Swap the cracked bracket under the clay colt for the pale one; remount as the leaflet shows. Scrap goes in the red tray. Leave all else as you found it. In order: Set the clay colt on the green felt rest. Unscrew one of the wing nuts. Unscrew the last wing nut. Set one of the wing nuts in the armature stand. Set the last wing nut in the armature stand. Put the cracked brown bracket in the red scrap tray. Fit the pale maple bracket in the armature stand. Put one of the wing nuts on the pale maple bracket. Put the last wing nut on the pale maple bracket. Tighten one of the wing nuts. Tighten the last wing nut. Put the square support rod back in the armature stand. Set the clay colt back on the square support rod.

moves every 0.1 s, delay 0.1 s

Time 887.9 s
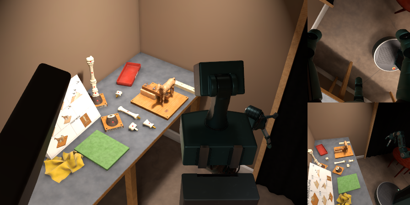C540 R624794550519598507460514409148t500416653i573542653m427542653e573777487

hold
R491500502498493496500t500506500i495497500m505497500
R476501504495482489500t500512500i490494500m510494500
R465502505493474485500t500511500i490494500m510494500
R462503505492471484500t500509500i491495500m509495500
R463503506493471483500t500506500i491495500m509495500
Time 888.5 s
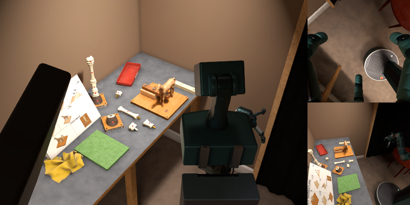C540 R614794552532594507488511401128t500427653i563536653m438536653e567780485

R464503506493471483500t500505500i491495500m509495500
R465503505493472484500t500505500i491495500m509495500
R466503505493472485500t500507500i492495500m508495500
R465503505494472485500t500508500i497498500m503498500
R464503505494472484500t500508500i497498500m503498500
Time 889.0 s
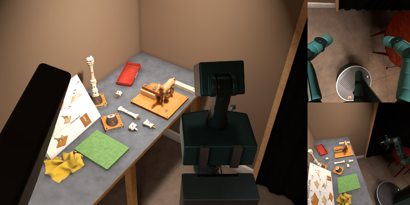C540 R596795555553583518539495408102t500437653i550529653m450529653e555786479

R465503504495472484500t500501500i494497500m506497500
R466503504495472485500t500513499i477487496m523487496
R466503504495472485500t500501500i500500499m500500499
R465503505496471484500t500508499i495497499m505497499
R465503505497471484500t500496500i512507501m488507501
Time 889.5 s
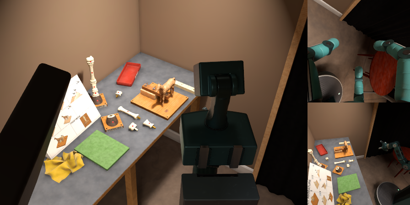C540 R578796558560568541574471439079t500447653i539523652m461523652e548789471

R465502505497472485500
R465502505497472485500
R464503505498471484500
R464504505499470484500
R464503505499471485500
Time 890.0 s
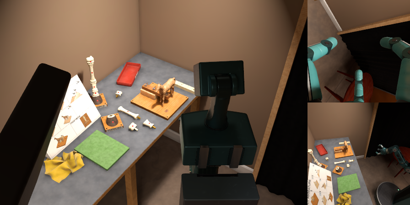C540 R559797561550554568582446483094t500445653i548528652m452528652e545791463

R464503505500471485500
R463503506500470485500
R463503506501470486500
R463502506501471486500
R463502506502471486500
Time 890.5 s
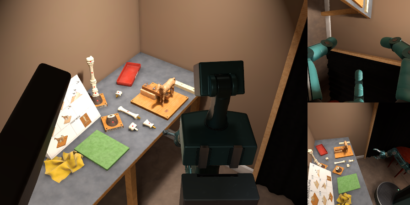C540 R539798564521544587563425522094t500444653i548528652m452528652e543791460

R462502507503471487500
R462503507503471487500
R461503507503470487500
R461502507503469487500
R461502508504469488500
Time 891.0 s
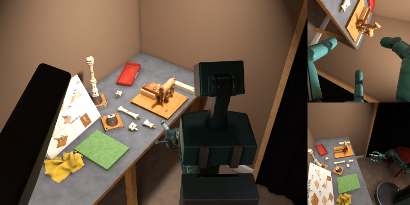C540 R518800568484538591525413541094t500444653i548528652m452528652e542791463

R460502508504469489500
R460502508504469489500
R460502509504469490500
R461502509503469491500
R461502509502468491500
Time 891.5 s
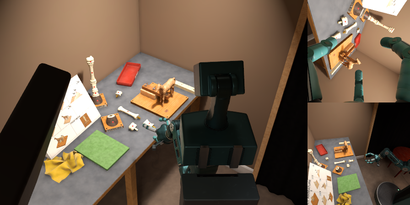C540 R496801571444539573485408537094t500444653i548528652m452528652e539788474

R460501509501468491500
R459501509500467492500
R459502510499467492500
R469501507498475494500
R485500503499488497500
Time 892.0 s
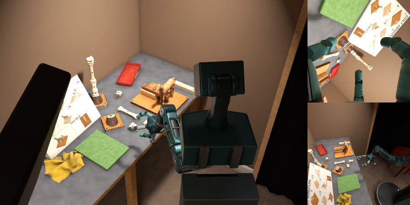C540 R475802575419548533455413518094t500444653i548528652m452528652e532777495

hold
hold
hold
R500500500
B501500498
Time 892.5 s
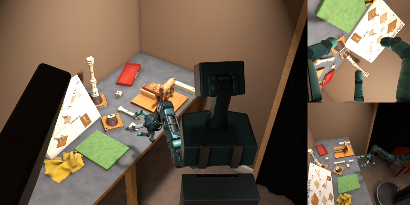C540 R473802575418550528453413516094t500444653i548528652m452528652e530773500

B507500489
B517500472
R502500502 B528499453
R503502505 B536498440
B540498435
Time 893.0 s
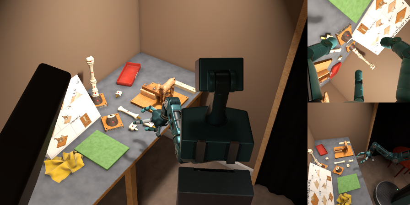C540 R487802588421550536455413520094t500444653i548528652m452528652e535774507

B539498438
R501499499 B534498445
B524499460
R499498496 B513500480
R497498496 B508500496
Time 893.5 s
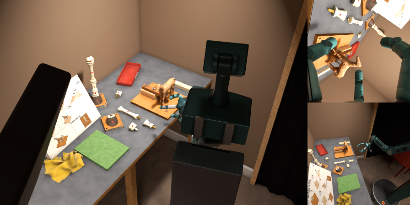C540 R521802615429550550460413529094t500444653i548528652m452528652e553773525

R496499497 B514500501
B527500502
B540500501
B552500501
B560500500
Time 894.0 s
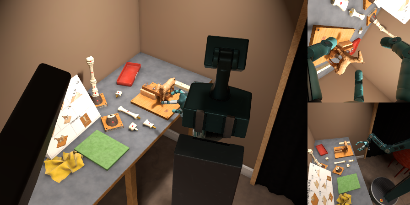C540 R523802625429550550459413529094t500444653i548528652m452528652e556773536

B565500500
B566500501
B565500501
B561500501
B554500501
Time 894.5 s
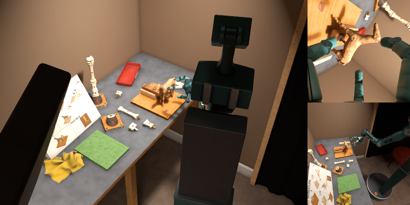C540 R532802658429550550459413529094t500444653i548528652m452528652e564773567

B544500501
B532500500
B518500500
hold
R499497496
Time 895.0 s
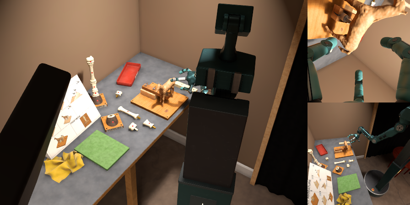C540 R536803676429550550459413529094t500444653i548528652m452528652e570773587

hold
hold
hold
R484515504
R468526506
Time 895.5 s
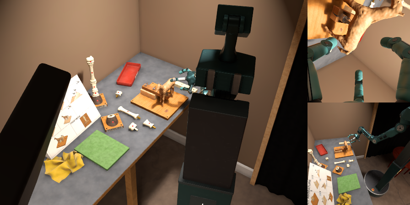C540 R536802675429550550459413529094t500444653i548528652m452528652e570773587

R463528510
R469521515
R477516515
R484512512
R492506507
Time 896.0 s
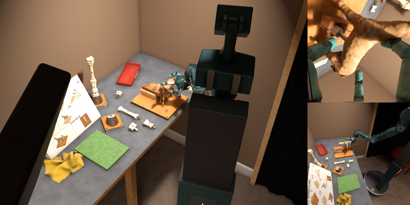C540 R520814681429550550459413529094t500444653i548528652m452528652e563769591

R497501502
hold
Rt500503500i497498500m503498500
Rt500508500i492496500m508496500
Rt500512500i489494500m511494500
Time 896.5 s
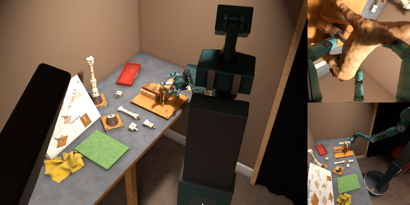C540 R519815682429550550459413529092t500446653i547527652m453527652e562768593

Rt500512500i489494500m511494500
Rt500512500i490494500m510494500
Rt500503500i497498500m504498500
Rt500507498i490494498m510494498
Rt500514496i482490495m517490495
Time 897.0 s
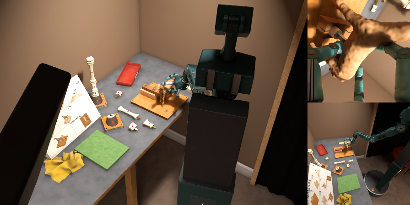C540 R519815682429550550459413529066t500459653i536521653m465520652e562768593

Rt500517495i479488493m520488493
hold
Rt500520495i481489493m516491494
hold
hold
R500497500
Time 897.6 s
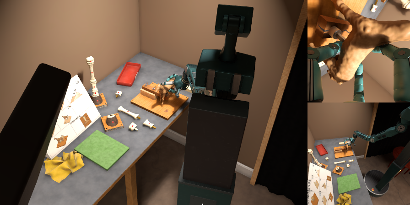C540 R519815682429550550459413529052t500459652i529517651m475514650e562768593

R500492500
R500484500500500500500
R501476501t500521494i489494495m509495496
R501468501t500521495i494496498m507496498
R504470497t500519495i496498498m504498498
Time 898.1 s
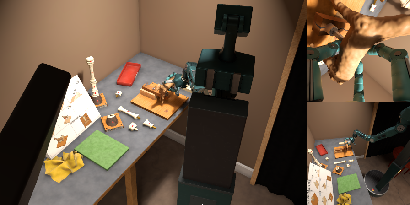C540 R518811682429551549459414529046t500456653i521512649m478513649e561768593

R515477487t500518496i497498499m503498499
R526486477500499500500t500517496i498499499m502499499
R520494464500496500500
R505496455500494500500
R488500450500492500500i497498499m503498499
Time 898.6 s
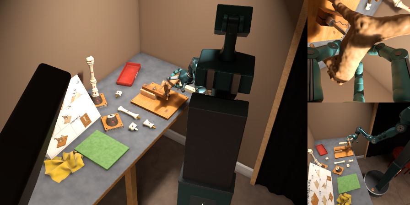C540 R526801674429550549458414528047t500456653i522513649m477513649e565773587

R477502450500491499500
R470503451499490499500
R469503453499491499500
R468504454499490500500
R467504455500490500500
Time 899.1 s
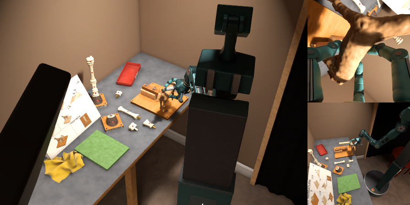C540 R515802648423552537453415522047t500456653i522513649m478513649e563783571

R464503456500490500500
R463503458500490499500
R461503460499490499500
R461503461499490499500
R460503462499490500500
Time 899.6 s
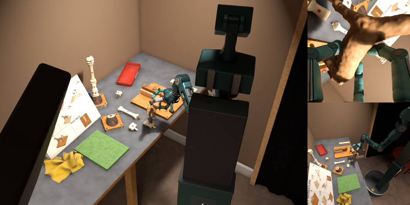C540 R496804626419553524449415514047t500456653i522513649m478513649e558787560

R459503462500490500500
R459503463500491499500
R458503464500491499500
R456503466499490499500
R455503468499490499500
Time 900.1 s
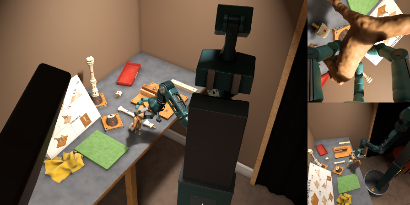C540 R474806606417554510446416505047t500456653i522513649m478513649e552787555

R454502470500491499500
R453502471500491500500
R451502473499491500500
R451503475499491499500
R453505477500491499500
